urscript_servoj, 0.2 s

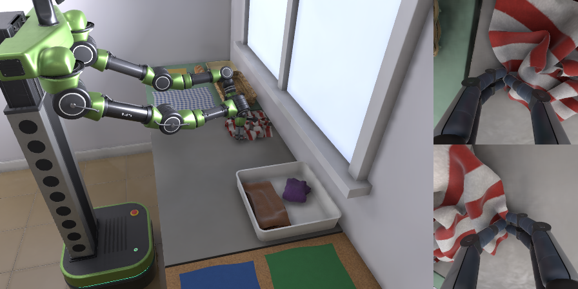R joints -15 55 36 34 -67 121, 761 22 18, 1 1 -100, -39 -92 -2, 0, tips 0 -7 146, 12 9 148, -12 7 147. L joints 6 54 38 41 -85 98, 768 217 18, 1 -2 -100, 26 -97 2, 0, tips 0 6 146, 12 -7 147, -12 -7 147. Torso joints 497. Base. Camera 346 -1266 975, 18 78 -60, 97 -23 -1
servoj([-0.2623, 0.9558, 0.6321, 0.5935, -1.1628, 2.1161]) # right
rq_move(255) # right
set_thumb([0.000, -0.007, 0.146]) # right
set_index([0.012, 0.009, 0.148]) # right
set_middle([-0.012, 0.007, 0.147]) # right
servoj([0.1020, 0.9425, 0.6576, 0.7103, -1.4851, 1.7069]) # left
rq_move(255) # left
set_thumb([0.000, 0.006, 0.146]) # left
set_index([0.012, -0.007, 0.147]) # left
set_middle([-0.012, -0.007, 0.147]) # left
set_torso([0.497])
set_base([0.000, 0.000, 0.0000])

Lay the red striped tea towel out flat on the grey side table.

servoj([-0.2757, 0.9079, 0.7618, 0.5492, -1.1907, 2.1506]) # right
set_thumb([0.000, -0.006, 0.146]) # right
set_index([0.012, 0.002, 0.147]) # right
set_middle([-0.012, 0.001, 0.147]) # right
servoj([0.0935, 0.8866, 0.8032, 0.6986, -1.5132, 1.7411]) # left
set_thumb([0.000, 0.005, 0.146]) # left
set_index([0.012, 0.000, 0.146]) # left
set_middle([-0.012, 0.000, 0.146]) # left
set_base([0.000, 0.000, 0.0002])
